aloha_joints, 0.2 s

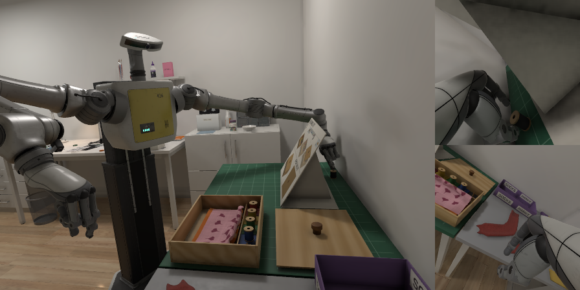R joints 30 109 -50 121 91 -27 9, 517 -516 174, 0 0 -100, 94 34 0, 10, tips 16 32 134, 17 69 135, 7 47 80, -11 43 71. L joints 47 63 -46 54 139 -57 -99, 726 481 52, 40 -21 -89, -35 87 -36, 25, tips 14 -22 134, 17 -80 136, 7 -47 80, -11 -44 71. Torso joints 692. Base. Camera 1052 -712 430, -62 76 -21, 78 62 -8
[0.813, 1.104, -0.803, 0.934, 2.422, -0.994, -1.724, 0.24, 0.014, -0.022, 0.134, 0.017, -0.080, 0.136, 0.007, -0.047, 0.080, -0.011, -0.044, 0.071, 0.520, 1.906, -0.876, 2.105, 1.589, -0.467, 0.157, 0.10, 0.016, 0.032, 0.134, 0.017, 0.069, 0.135, 0.007, 0.047, 0.080, -0.011, 0.043, 0.071, 0.692, 0.000, 0.000, 0.000]

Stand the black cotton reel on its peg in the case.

[0.811, 1.075, -0.794, 0.899, 2.410, -0.999, -1.743, 0.25, 0.014, -0.022, 0.134, 0.017, -0.079, 0.136, 0.007, -0.046, 0.080, -0.011, -0.044, 0.071, 0.520, 1.906, -0.876, 2.105, 1.590, -0.467, 0.156, 0.10, 0.016, 0.032, 0.134, 0.017, 0.069, 0.135, 0.007, 0.047, 0.080, -0.011, 0.043, 0.071, 0.692, 0.000, 0.000, -0.001]
